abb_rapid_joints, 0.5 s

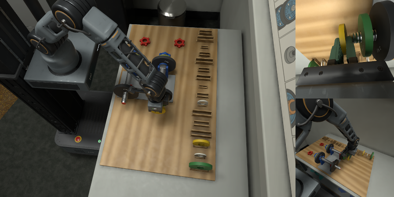R joints 22 40 100 0 40 -20, 501 -176 121, 0 0 -100, 3 100 0, 10. Torso joints 541. Base. Camera 575 -585 1006, -12 45 -89, 99 12 -7
MoveAbsJ [21.7,39.8,99.8,-0.1,40.2,-20.0], vmax, fine, tool0;
g_MoveTo 10.5;
Set_torso [541.2];
Set_base [0.0,0.0,0.0];

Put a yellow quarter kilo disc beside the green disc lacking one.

MoveAbsJ [21.2,39.6,100.2,0.4,40.5,-19.9], vmax, fine, tool0;
g_MoveTo 0.0;
